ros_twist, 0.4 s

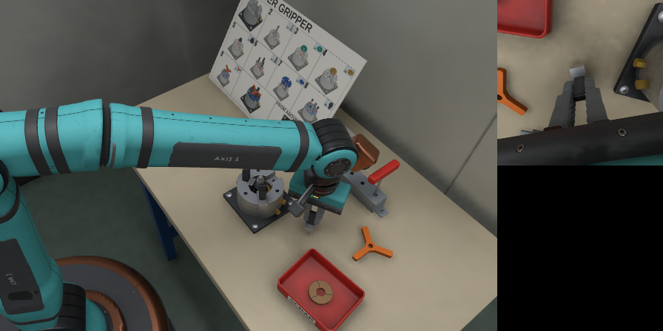R 660 -137 49, -1 0 -100, -64 77 0, 14. Camera 324 -507 840, 27 55 -79, 90 -44 0

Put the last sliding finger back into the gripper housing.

twist: {linear: {x: -0.022, y: 0.077, z: 0.168}, angular: {x: -0.07, y: -0.05, z: -0.33}}
gripper: {position: 0.000}
